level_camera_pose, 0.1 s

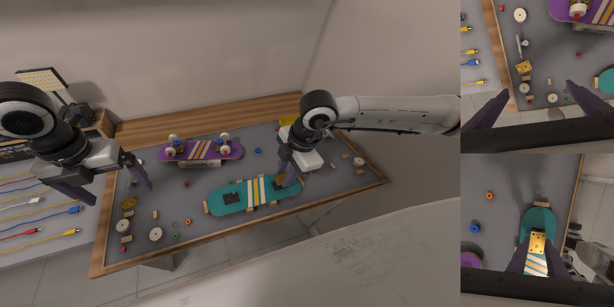R 168 460 265, 0 100 0, 27 0 -96, 33. L -284 401 186, 0 100 0, 96 0 28, 128. Base. Camera 1348, 0 79 62, 100 0 0
R542615316500600500527500404033 L429600296500600500596500528128 B500500500

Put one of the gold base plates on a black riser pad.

R542617316500600500527500404023 L429600297
